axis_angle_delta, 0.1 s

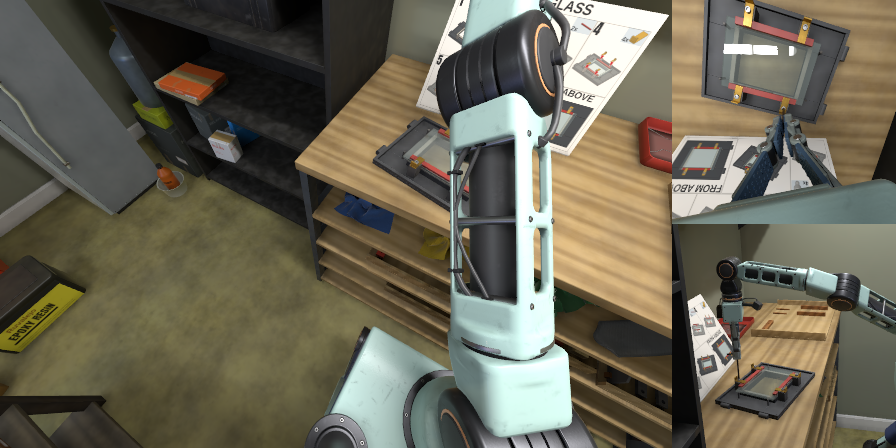R 632 204 1027, 0 0 -100, -29 96 0, 4. Base. Head 30 58. Camera -20 170 1392, 46 27 -85, 51 -86 0

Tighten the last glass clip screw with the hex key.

position: 0.0 0.0 0.3; rotation: 0.00 0.00 1.00 21.5; gripper: 0.0
base: 0.0 0.0 0.0
